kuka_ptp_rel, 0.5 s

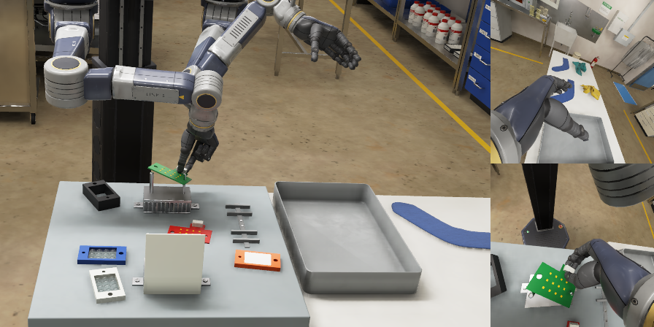R joints 14 82 -88 76 105 -95 -68, 408 -34 82, 4 -35 -93, -71 65 -28, 9, tips 15 35 124, 24 59 126, 7 59 126, -10 43 56, -22 42 51. L joints -36 71 45 134 -54 -91 34, 451 335 345, 85 -12 -51, -11 -99 5, 96, tips 15 12 123, 21 -106 124, 4 -106 125, -13 -107 122, -28 -104 102. Torso joints 587. Base. Camera 1785 -678 815, -78 46 -42, 47 88 10

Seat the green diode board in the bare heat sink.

R: PTP_REL {A1 8.43, A2 -4.37, A3 4.07, A4 5.25, A5 0.65, A6 5.27, A7 -3.11}
R: GRIP(0.0)
